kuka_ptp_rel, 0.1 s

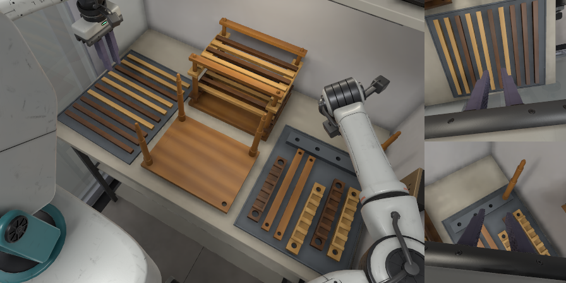R joints 110 42 -110 79 -103 78 -104, 642 -361 206, 39 -31 -87, -62 -78 0, 45. L joints 107 48 -103 76 -79 93 -65, 540 340 189, 0 0 -100, -100 4 0, 25. Torso joints 341. Base. Camera 112 -236 846, 46 23 -86, 51 -86 4

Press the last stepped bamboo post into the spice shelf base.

R: PTP_REL {A1 -1.17, A2 0.33, A3 0.18, A4 -3.74, A5 0.41, A6 -1.76, A7 -3.77}
